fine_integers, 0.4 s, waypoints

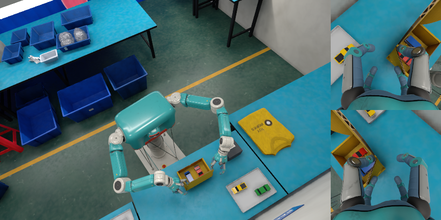R 589 -76 174, 44 44 -78, 0 -87 -49, 64, tips 0 -38 123, 39 0 123, 0 39 123, -38 0 123. L 625 175 173, 29 -54 -79, -24 -84 48, 66, tips 0 39 123, 39 0 123, 0 -40 123, -39 0 123. Base. Camera 819 -186 1522, -49 22 -84, 57 81 -12
58909,-7581,17438,-25745,1497,-5979,6437,0,-3846,12337,3932,0,12328,0,3931,12329,-3846,0,12327,62476,17507,17278,25401,-2095,4797,6564,0,3909,12301,3947,0,12315,0,-3995,12306,-3895,0,12320,0,0,0

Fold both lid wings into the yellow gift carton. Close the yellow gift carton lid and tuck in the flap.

58130,-5206,17438,-24724,1342,-6891,6498,0,-3860,12400,4014,0,12322,0,4014,12323,-4006,0,12322,61042,15459,17278,24286,-2110,5567,6620,0,4014,12332,3995,0,12293,0,-3994,12357,-3925,0,12333,6,3,-6
